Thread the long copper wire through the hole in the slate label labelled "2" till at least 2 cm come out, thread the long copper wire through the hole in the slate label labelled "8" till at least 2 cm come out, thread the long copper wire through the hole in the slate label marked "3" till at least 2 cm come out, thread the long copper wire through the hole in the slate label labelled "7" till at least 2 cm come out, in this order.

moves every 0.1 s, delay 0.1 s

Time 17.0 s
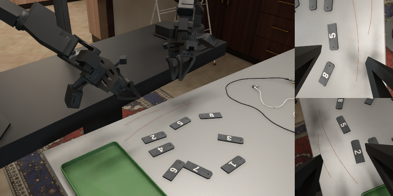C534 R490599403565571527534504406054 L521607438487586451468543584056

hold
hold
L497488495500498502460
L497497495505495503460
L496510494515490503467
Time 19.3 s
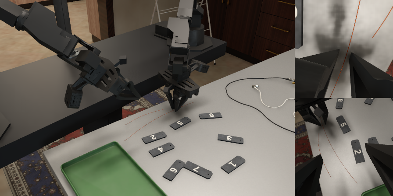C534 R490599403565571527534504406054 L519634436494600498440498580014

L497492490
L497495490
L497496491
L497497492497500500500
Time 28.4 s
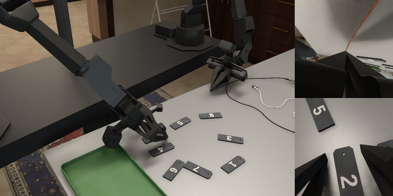C534 R509633402557577528534509406042 L556629457443551436574499433000

R504498501500501499460
R503498501500501499460
R503498501499500499472
hold
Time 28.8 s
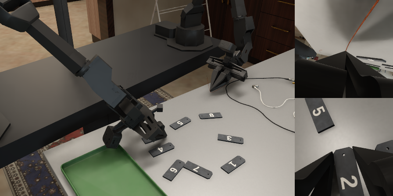C534 R510633402558577528533509406024 L556629457443551436574499433000

hold
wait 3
R504482501500499497500
R505469501500499495500
R504462503501499496500
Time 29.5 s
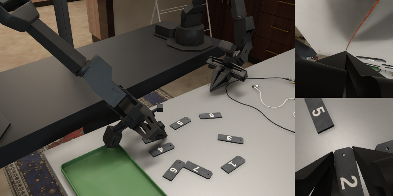C534 R510633402557577528533510406024 L556629457443551436574499433000

R506458506502499496500
R516459512504498494500
R532459520506495491500
R550456528508494486500
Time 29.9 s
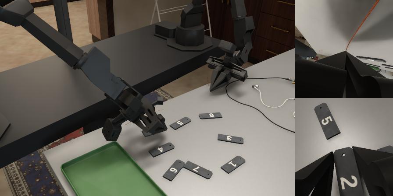C534 R511627404558576530533512407024 L556629457443551436574499433000

R560460534511493484500
R563467536513493483500
R564468536514493482500
R564467534514494481500
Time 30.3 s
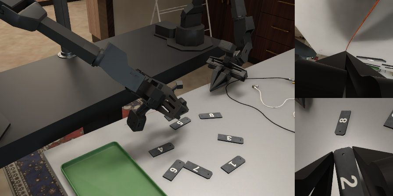C534 R528617414565562543543516411024 L556629457443551436574499433000

R560467532513494481500
R550470528511495483500
R537474522509496486500
R524479514
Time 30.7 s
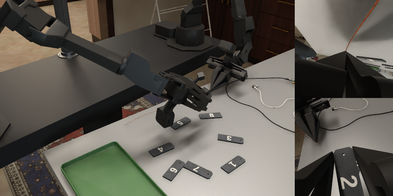C534 R545611423572545553551519416024 L556629457443551436574499433000

R514482508
R508484503502500496500
R505485502
hold
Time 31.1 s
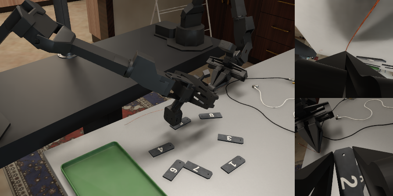C534 R548610425573540556553519417024 L556629457443551436574499433000

hold
R501480506500500496500
R498474511
R495471521
R493468530501501496500
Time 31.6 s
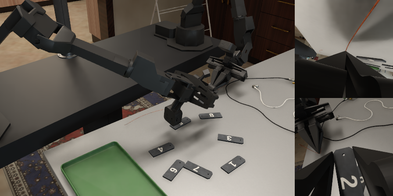C534 R548610425573540555552519417024 L556629457443551436574499433000

R492465538
R491467541
R491468542501500496500
R491468540
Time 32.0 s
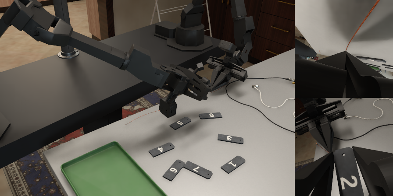C534 R545609435573540555552519417024 L556629457443551436574499433000

R493468533
R495469525
R498471515
hold
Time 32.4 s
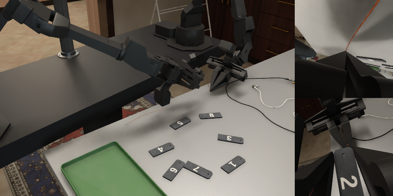C534 R542608447573541556552520417024 L556629457443551436574499433000

hold
hold
R503484496501501497500
R504495493501501499500
R505497488
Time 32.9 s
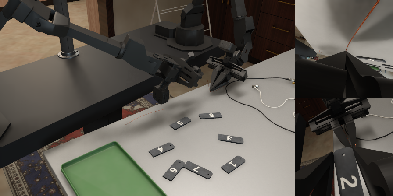C534 R541608448573541555552520417024 L556629457443551436574499433000

R506498483
R506497482501500498500
R506494485
R505492491
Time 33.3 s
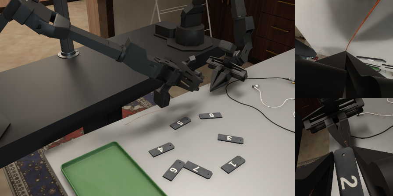C534 R542610445573541555551521417024 L556629457443551436574499433000

R503490497501500498500
R503489500
hold
hold
R508483506
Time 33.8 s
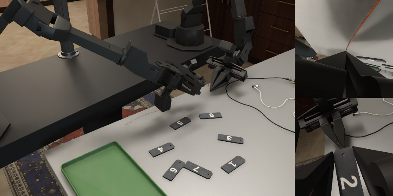C534 R543611442573541555551520417024 L556629457443551436574499433000

R513479510501500497500
R515475514
R514476516
R510482513499499496500
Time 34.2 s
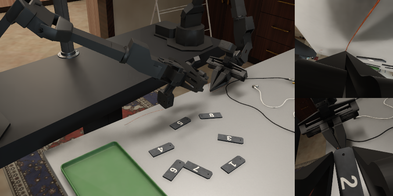C534 R545608444573540555551521417024 L556629457443551436574499433000

R508487509
R507491505
R507491504
R506490503
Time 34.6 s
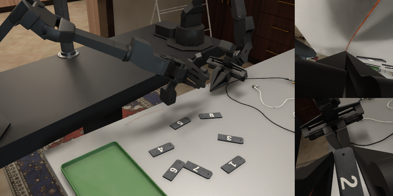C534 R547608447573540555552520417024 L556629457443551436574499433000

hold
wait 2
R504487504
R504488505
R504489505
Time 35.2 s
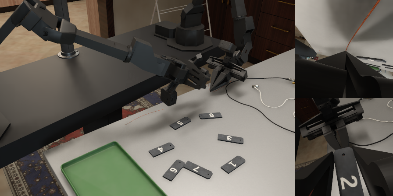C534 R547609447573540555552520417024 L556629457443551436574499433000

R504489505
R504488504
R505488504
R505488503
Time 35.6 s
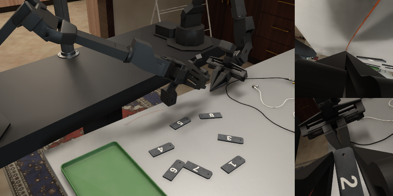C534 R547610448573541555552520417024 L556629457443551436574499433000

R505488503
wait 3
R504487503
R504488503
hold
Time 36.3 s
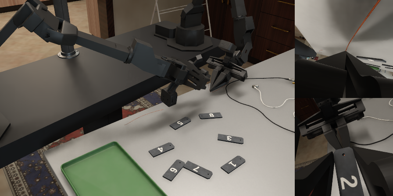C534 R547610448573541555552520417024 L556629457443551436574499433000

hold
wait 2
R504488502
R504490503501500498500
R506494504500500499500
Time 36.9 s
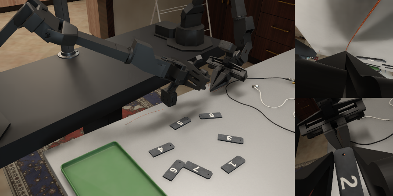C534 R547611448573541555552520417024 L556629457443551436574499433000

R508498506500499501500
R508504509498499502500
R508508510497498503500
R508510512496498503500
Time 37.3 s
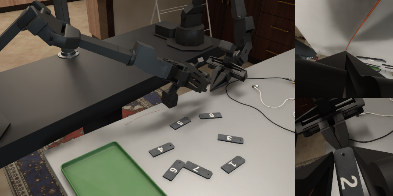C534 R548614449571543555551522417024 L556629457443551436574499433000

R509510513496498503500
R509507512497498502500
R509504511497498501500
R508499508
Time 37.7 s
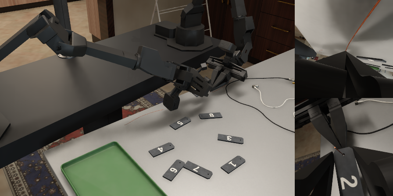C534 R550621452568550554550522416024 L556629457443551436574499433000

R506494506498499499500
R505490505499499498500
hold
hold
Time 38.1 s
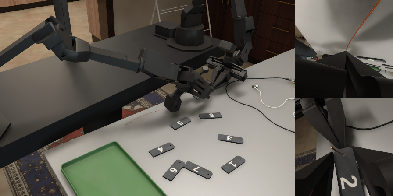C534 R551625453566553553550521416024 L556629457443551436574500433000

hold
R504479501501500497516
R503471499501501496500
R501467497
R498461494501501495500
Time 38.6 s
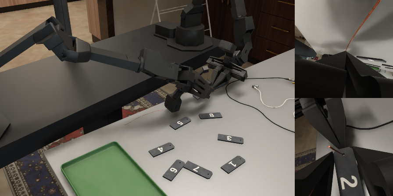C534 R551625453566554553550521416024 L556629457443551436574500433000

R492450489
R486443483
R478439475501501494500
R473439470500500493514
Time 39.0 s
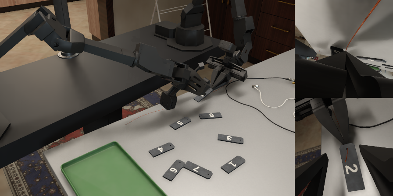C534 R546620451566554553551520417040 L556629457443551436574499433000

R473446469493496489500
R478456473485491485500
R487473481474482479500
R496486489465475475500
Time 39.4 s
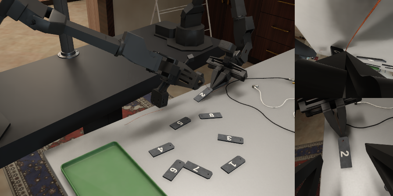C534 R538611442567554552558506419054 L556629457443551436574499433000

R501491493459470472500
R503490495457468471500
R505488495457467470500
R507487495457466470500
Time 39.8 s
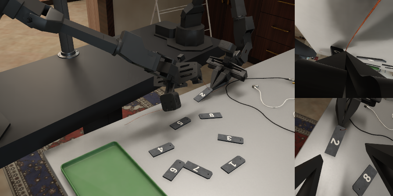C534 R536613439565558549576456452054 L556629457443551436574499433000

R507488495456465470500
R507490495456465471500
R507492495456465472500
R507493496456465473500
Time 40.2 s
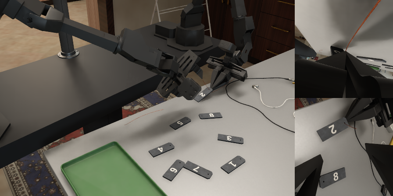C534 R537613437564562545564424514054 L556629457443551436574499433000

R507493496456464473500
R507493496456463473500
R507493496456462474500
R508493495456463475500
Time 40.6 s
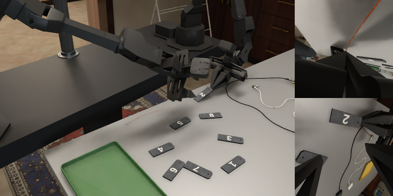C534 R537615435564566540524433571054 L556629457443551436574499433000

R508493495456462476500
R508493495456462476500
R508492495456461477500
R508491495456461478500
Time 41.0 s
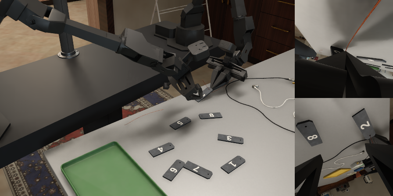C534 R538617433564569535474477594054 L556629457443551436574499433000

R508491495456461479500
R507492495456460480500
R508493495456460480500
R508493495456460481500
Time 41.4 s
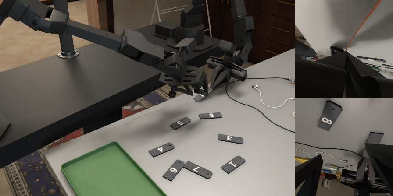C534 R539618431564571528435530570054 L556629457443551436574499433000

R509493495456460482500
R509491496456460483500
R509491496456459483500
R508491496456459484500
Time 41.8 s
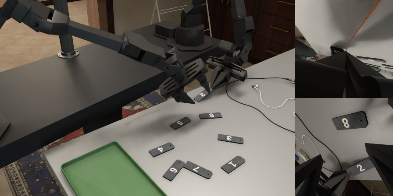C534 R540619428564573522424564511054 L556629457443551436574499433000

R508492495456459485500
R509491495455459486500
R509492496455458486500
R509492496455458487500
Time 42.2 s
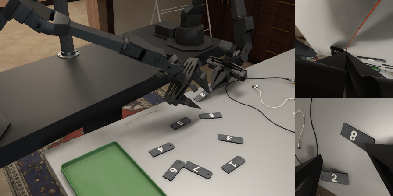C534 R541621426565574516444561444054 L556629457443551436574499433000

R508492497457459489500
R508492497459462490500
R508491498467470491500
R507490499476478493500
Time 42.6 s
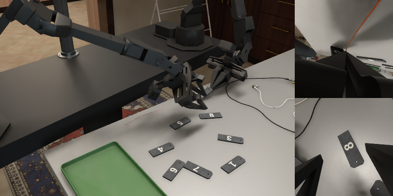C534 R541622424566574510485526405054 L556629457443551436574499433000

R507488500486487494500
R506488501
hold
hold
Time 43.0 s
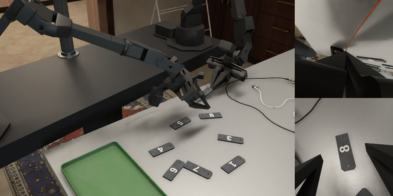C534 R542622423567574507500510401054 L556629457443551436574499433000

R506493503500500497488
R507497503
R508505503
R509509503
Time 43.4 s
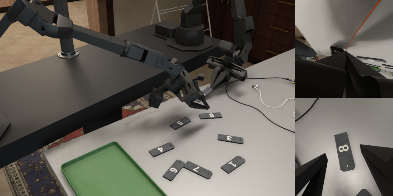C534 R542624423567574507499510400042 L556629457443551436574499433000

R510512503
R510511503
R508508503
R506505503501500497500
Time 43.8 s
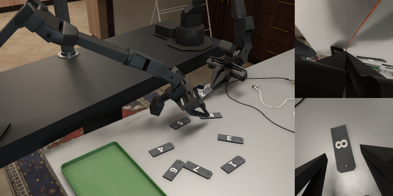C534 R543632424567574507499510400042 L556629457443551436574499433000

R506499502
R506495502
R506492502
R506492502500500497460
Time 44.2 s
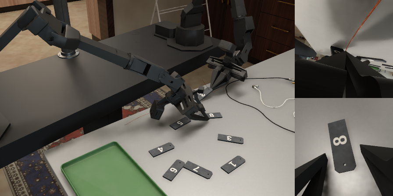C534 R543635424567574507499510400042 L556629457443551436574499433000

R506492502500500497460
R506492500500500497476
hold
hold
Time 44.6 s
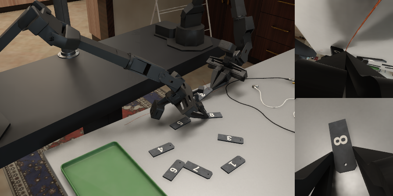C534 R543635424568573507499510401024 L556629457443551436574499433000

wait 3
R503477500
R501462501501500497500
R497448503504502496500
R496433506509504494500
R493424511519509491500
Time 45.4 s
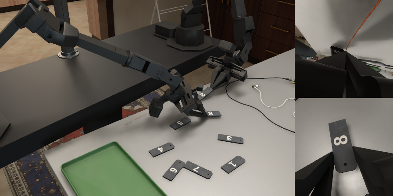C534 R542631424567574507498511401024 L556629457443551436574499433000

R490425515528513491500
R490434515530515491500
R493445512526514491500
R496458508518510493500
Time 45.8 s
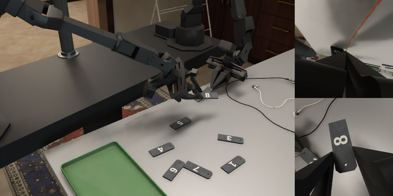C534 R538616428572568516486536408024 L556629457443551436574499433000

hold
hold
hold
hold
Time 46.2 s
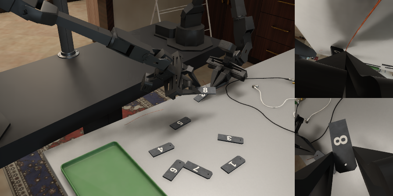C534 R537614429574565518481546413024 L556629457443551436574499433000

R507479505501500496500
R510484509500499497500
R515484516500499498500
R519486524500498499500
R521485530
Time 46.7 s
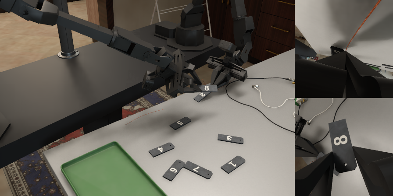C534 R538612430574565518481546413024 L556629457443551436574499433000

R522482534
R522481533500498497500
R521482531500499496500
R518483524
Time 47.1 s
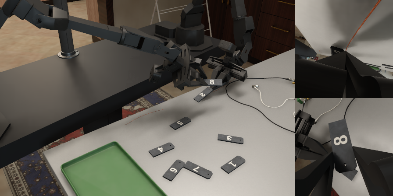C534 R544612439573566519481546413024 L556629457443551436574499433000

R515484518
hold
hold
hold
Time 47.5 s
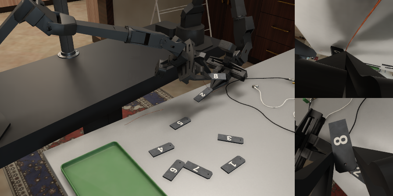C534 R548611445573565519482546413024 L556629457443551436574499433000

R504485502501500497500
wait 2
R499479500501500496500
R494473499502500495500
R491472498
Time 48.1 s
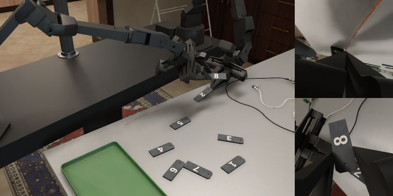C534 R548612445573566519482545413024 L556629457443551436574499433000

R492464499
R496464500502501493500
R499469500
R503477502501500495500
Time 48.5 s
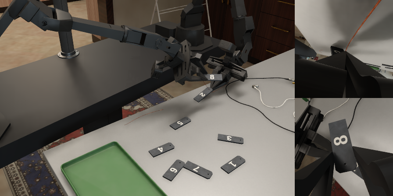C534 R545611444574565519481546413024 L556629457443551436574499433000

R506483504501499496500
R507485505
R508488506
R507492505501500497500
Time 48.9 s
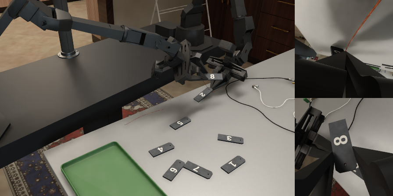C534 R545611444574564519482546413024 L556629457443551436574499433000

R506491505
hold
hold
R505486504
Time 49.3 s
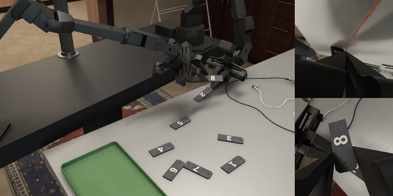C534 R545613445574565519482546413024 L556629457443551436574499433000

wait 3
R504487504
R504488505
R504488506
R504488506
R504488506
